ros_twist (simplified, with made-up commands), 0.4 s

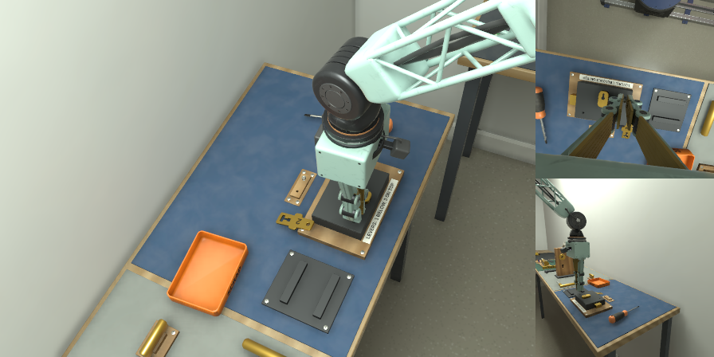R 891 -159 93, 0 0 -100, -3 100 0, 8. Camera 683 345 990, 35 -46 -82, -88 -45 -13

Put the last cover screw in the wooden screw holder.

twist: {linear: {x: -0.001, y: 0.000, z: -0.002}, angular: {x: 0.00, y: 0.01, z: -1.51}}
gripper: {position: 0.000}
